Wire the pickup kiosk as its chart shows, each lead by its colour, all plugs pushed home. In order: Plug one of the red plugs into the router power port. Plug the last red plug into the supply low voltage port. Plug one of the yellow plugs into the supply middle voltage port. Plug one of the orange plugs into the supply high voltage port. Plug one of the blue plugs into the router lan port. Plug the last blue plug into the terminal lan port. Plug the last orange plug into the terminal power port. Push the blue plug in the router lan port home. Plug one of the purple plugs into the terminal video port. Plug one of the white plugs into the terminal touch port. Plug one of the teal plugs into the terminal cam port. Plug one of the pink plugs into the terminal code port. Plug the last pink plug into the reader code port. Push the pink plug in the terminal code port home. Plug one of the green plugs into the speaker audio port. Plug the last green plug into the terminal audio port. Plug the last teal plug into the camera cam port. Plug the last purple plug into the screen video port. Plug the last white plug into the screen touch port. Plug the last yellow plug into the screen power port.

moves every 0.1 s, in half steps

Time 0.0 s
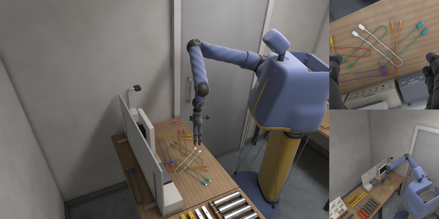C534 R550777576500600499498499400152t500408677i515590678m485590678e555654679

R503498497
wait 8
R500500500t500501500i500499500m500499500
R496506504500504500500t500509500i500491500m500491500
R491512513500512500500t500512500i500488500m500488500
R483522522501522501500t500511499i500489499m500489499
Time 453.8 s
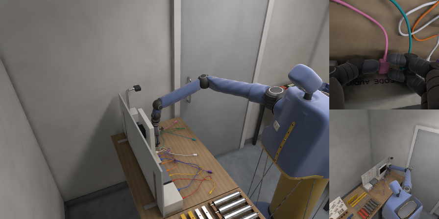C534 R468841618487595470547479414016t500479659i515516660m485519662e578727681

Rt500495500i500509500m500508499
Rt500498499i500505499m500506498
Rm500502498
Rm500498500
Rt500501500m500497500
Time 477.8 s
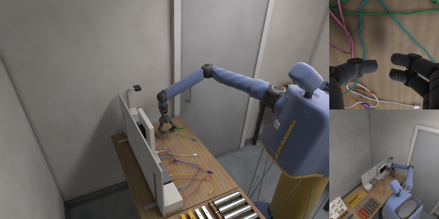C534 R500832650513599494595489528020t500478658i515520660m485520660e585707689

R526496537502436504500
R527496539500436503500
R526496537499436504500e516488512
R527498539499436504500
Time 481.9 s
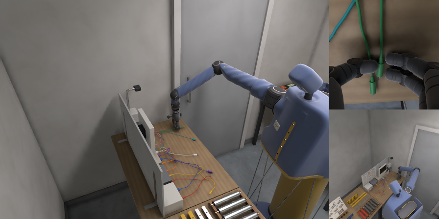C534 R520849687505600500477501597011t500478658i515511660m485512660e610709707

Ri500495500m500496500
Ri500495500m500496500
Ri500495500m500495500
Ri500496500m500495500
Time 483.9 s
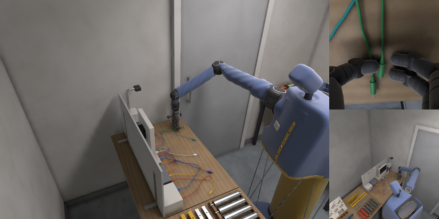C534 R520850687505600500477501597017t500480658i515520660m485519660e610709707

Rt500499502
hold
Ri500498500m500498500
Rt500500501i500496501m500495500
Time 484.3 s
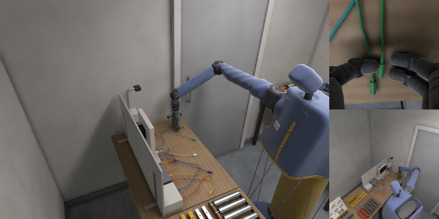C534 R520849687505600500477501597017t500479658i515519660m485519660e610709707

Ri500496501
Ri500495500m500495500
Ri500495500m500495500
Ri500495500m500495500
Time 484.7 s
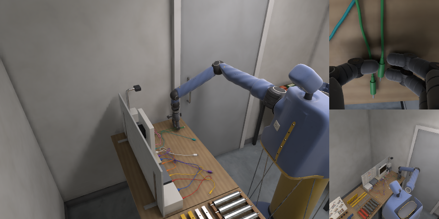C534 R520850687505600500477501597011t500479658i515513660m485512660e610709707

Ri500495500m500495500
Ri500495500m500495500
Ri500495500m500495500
Ri500495500m500500499
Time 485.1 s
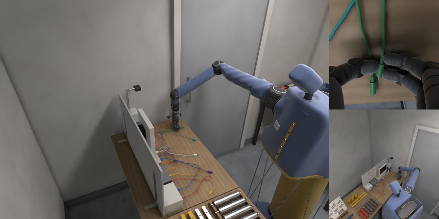C534 R520850687505600500477501597005t500479658i515507660m485507660e610709707

Ri500495500m500501500
Rt500505499i500498498m500497498
hold
Ri500499499m500495499
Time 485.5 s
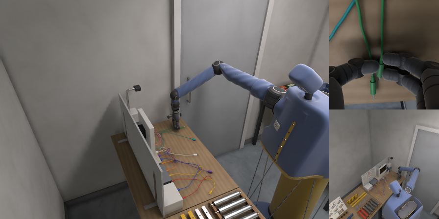C534 R520850687505600500477501597004t500480658i515506660m485507660e610709707

Rm500496499
hold
hold
hold
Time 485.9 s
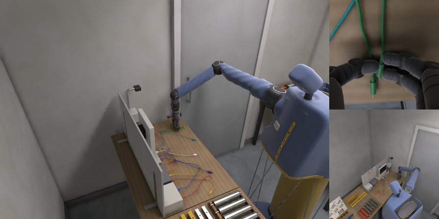C534 R520850687505600500477501597004t500480658i515506660m485507660e609709707

R503502500
hold
hold
R502496504501502501500
R499490510503504500500
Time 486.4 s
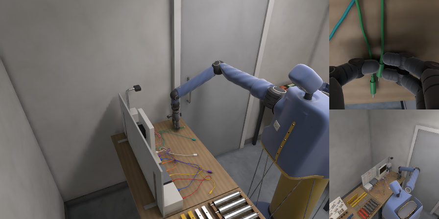C534 R520849688505600501478501597004t500480658i515506660m485507660e610709707

R492488520504506501500
R486486527504506501500
R486492530504508501500
R486498527504508501500
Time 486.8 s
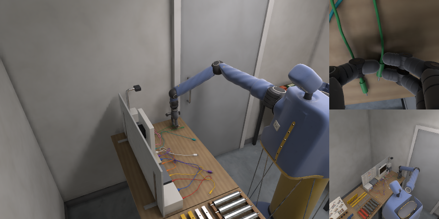C534 R517848693505600503483498598003t500481658i515507660m485507661e609709707

R491504519
R496504510503502500500
R501502501
hold
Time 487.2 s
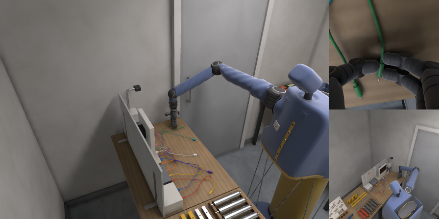C534 R516849696505600504485497599003t500481658i515506660m485507661e607709706

hold
Rt500504499m500496498
Rt500501499i500503500m500502499
Rt500494502i500513501m500513500
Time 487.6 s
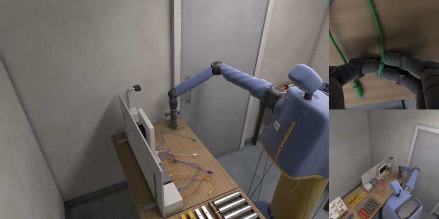C534 R516849696505600504485496599005t500481658i515508660m485508660e607709706

Rt500491501i500519500m500519500
Rt500490501i500517500m500517500
Rt500493501
Rt500495501
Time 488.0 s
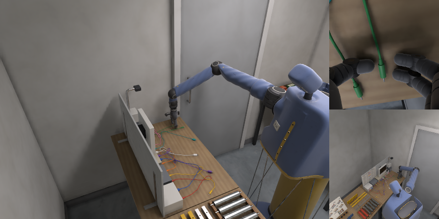C534 R516849696505600504485496599032t500471659i515526660m485526660e607710706

hold
hold
Rt500499500
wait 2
R501496496
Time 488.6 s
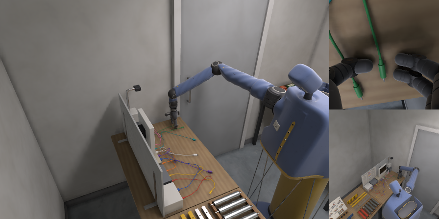C534 R516849696505600504485496599035t500469659i515527660m485527660e607710706

R503496494t500501500
R503496494
R503496494
R503496494t500501500
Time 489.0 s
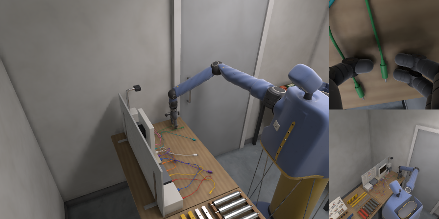C534 R516849695505600504485496599034t500470659i515527660m485527660e607710706

R503496494
hold
R503496497
hold
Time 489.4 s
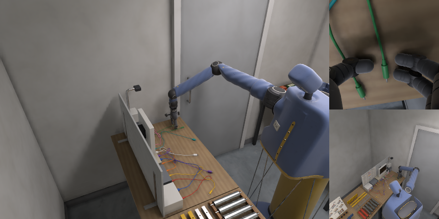C534 R516849695505600504485496599034t500471659i515527660m485527660e607710706

hold
hold
R503500497
R503502497
R503496500
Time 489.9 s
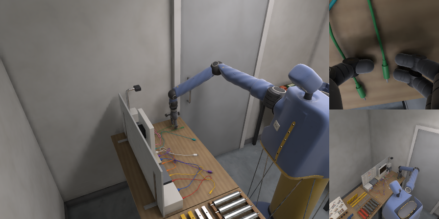C534 R516850695505600504485496599033t500471658i515527660m485527660e607710706

hold
hold
hold
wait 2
R503500508t500503500i500497500m500497500
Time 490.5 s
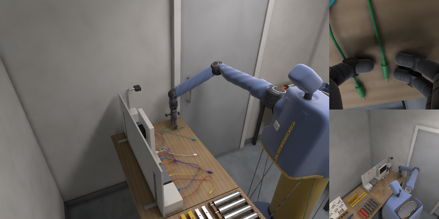C534 R516849695505600504485497599034t500471659i515527660m485527660e607710706

R505502515t500505500i500495500m500495500
R505502513m500495500
R503502506i500496500m500495500
Rt500502501i500496501m500495500
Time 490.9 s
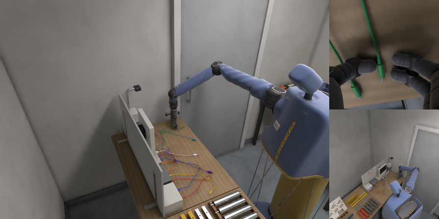C534 R516850697505600504485497599023t500476658i515522659m485521660e608710706

Rt500502501i500496501m500495500
Rt500503501i500496501m500495500
Rt500504500i500495500m500495500
Rt500504500i500495500m500495500
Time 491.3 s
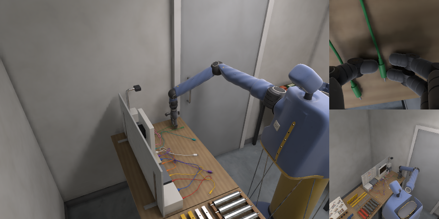C534 R516850697505600504485497599014t500479658i515516659m485515660e608710706

Rt500504500i500495500m500495500
Rt500499501i500496501m500499500
Ri500496501m500501500
Ri500496501
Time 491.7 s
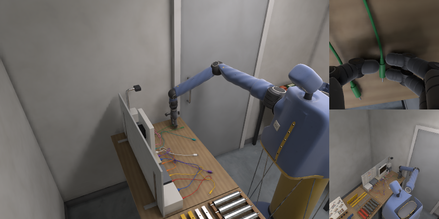C534 R516850697505600504485497599009t500480658i515511659m485514660e608710706

Ri500496501
Rt500503500i500499500m500497499
Rt500509496i500495497m500492496
Rt500515492i500491494m500488493
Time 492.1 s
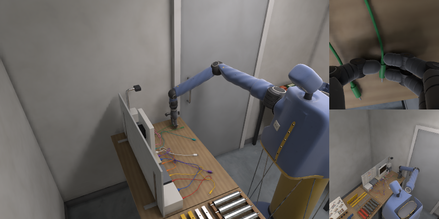C534 R516850697505600504485496599004t500483657i515508658m485511659e608710706

Rt500516491i500488493m500486492
Rt500515492m500487493
hold
Ri500488494m500487493
Rm500486493
hold
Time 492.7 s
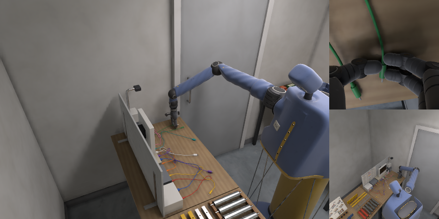C534 R516850697505600504485496599002t500485657i515508658m485511659e608710706

hold
hold
hold
R503486500499508499500
R501470499497520500500
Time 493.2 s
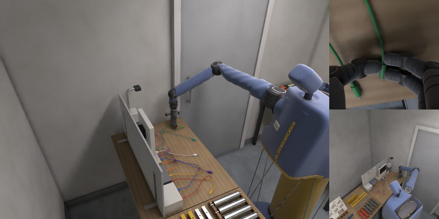C534 R516850697505600504485497599002t500485657i515508659m485511659e608710706

R499450499496534499500t500516491i500487493
R496436499494548497500
R487434496493556499500
R481440494492560500500
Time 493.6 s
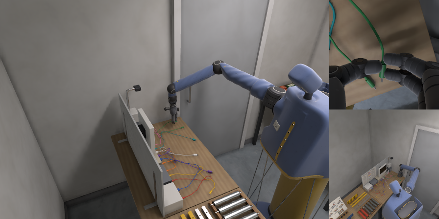C534 R514838697505600498520501598002t500485657i515508659m485511660e611708708

R474450493493562502500m500485492
R467460491493562502500e487494493
R461470492493562502500
R458478489492562503500
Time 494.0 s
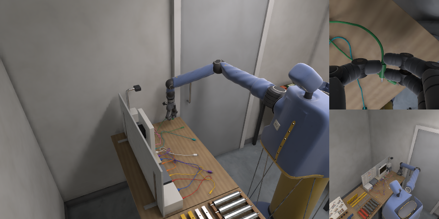C534 R508830696502600491557506582002t500485658i515508659m485511660e610707708

R458488489493562505500
R456490489493564507500
R458494489495564509500
R458494489496564507500
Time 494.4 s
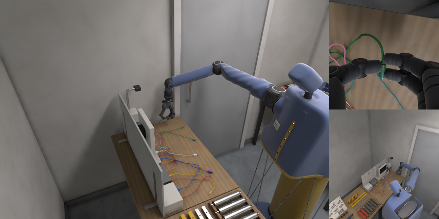C534 R497828694492599487590513541002t500485658i515508659m485511660e610710707

R458496486498564509500
R456496486498564509500
R460496488498564509500e488508495
R457494488499564510500e484506491
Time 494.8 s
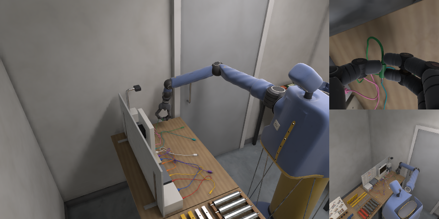C534 R488828692483598491598517501001t500485658i515508659m485511660e608711707

R456494486500562511500e481510488
R457496485502562510500e471510481
R454498485503562508500
R450500484503562508500
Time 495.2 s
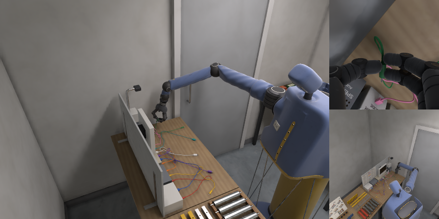C534 R477828689474596503584524452001t500485658i515507659m485511660e603713703

R448506482505562510500
R447508481506562508500
R444516478507558507500
R440522477506552505500
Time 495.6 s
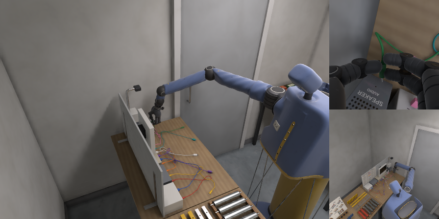C534 R466830686473595516558529424001t500485658i515507659m485511660e590716693

R438536476506538503500e414528413
R438542473504520501500e418532411
R454536476503508503500e442528433
R474524487e461526456
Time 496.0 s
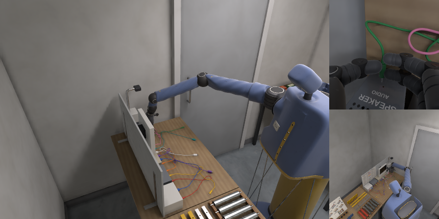C534 R453839681477594524538532413001t500485658i515507659m485511660e575721678

R491506495501500501500
hold
hold
R503498497
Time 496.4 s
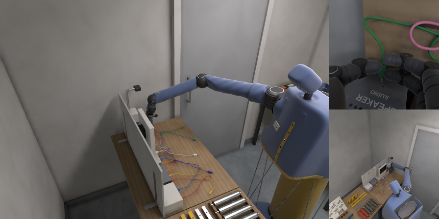C534 R450841681476594525537533413001t500485658i515507659m485510660e573722676

hold
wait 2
R503496497
hold
hold
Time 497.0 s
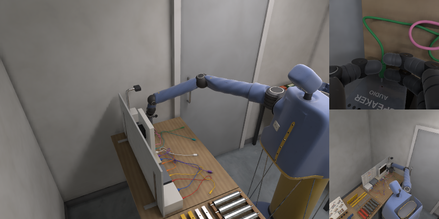C534 R450842680476594525537533413001t500485658i515507659m485510660e573722675

hold
R500494497
R494494495501500499500
R491496492501498496500
R491496492501498496500
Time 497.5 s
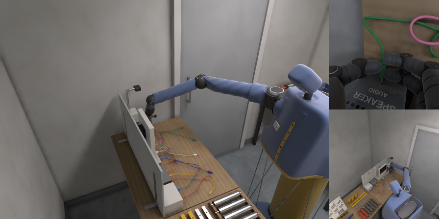C534 R449842679478594525539532414001t500485658i515507659m485510660e571722673

R494496495503500497500
R493496496
R493498493
R493496496
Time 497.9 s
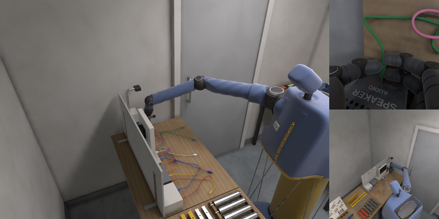C534 R447842679479594526539533414001t500485658i515507659m485510660e568723669

R493494493
R491494492
R490494493
R488492492
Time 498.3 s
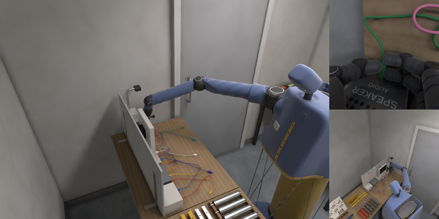C534 R445842678479594526539533414001t500485658i515507659m485511660e567723667

R486494492
R484494491
R483494489
R478494488
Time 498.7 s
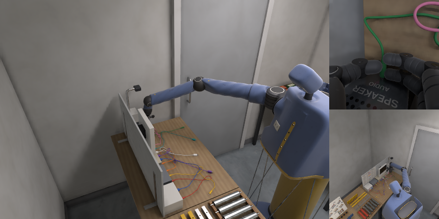C534 R445842678479594526539533414001t500485658i515507659m485511660e566724665

R501496499
hold
R503496500
R498494493
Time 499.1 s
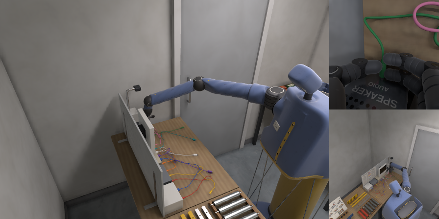C534 R445842678479594526539533414001t500485658i515507659m485511660e566724667

hold
hold
R498494493
R500494494499502501500
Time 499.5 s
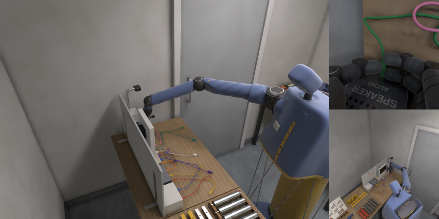C534 R445842678479594526538533414001t500485658i515507659m485511660e566724667

R498492493499504501500
R497492492499504501500
R493492490
R490492491
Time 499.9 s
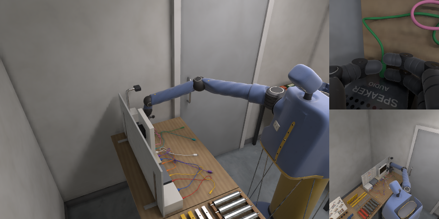C534 R445842678479594526536532413001t500485658i515507659m485511660e566724666

R485492489
R484492488
R481492488
R480492487
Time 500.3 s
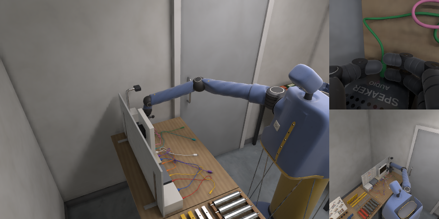C534 R444842678479594526536532413001t500485658i515507659m485511661e565724665

R503496497500500500500
hold
R503496500
Rt500517489i500486492m500484491
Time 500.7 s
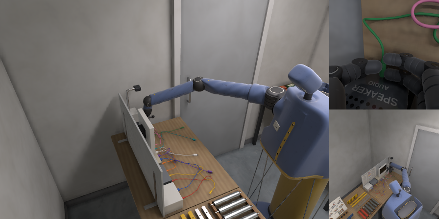C534 R444842677479594526537532413001t500485658i515507660m485511660e566724666

hold
hold
R501492496499500501500t500517490m500485492
Rt500512493i500492495m500490494
R503494497t500502498i500504499m500501498
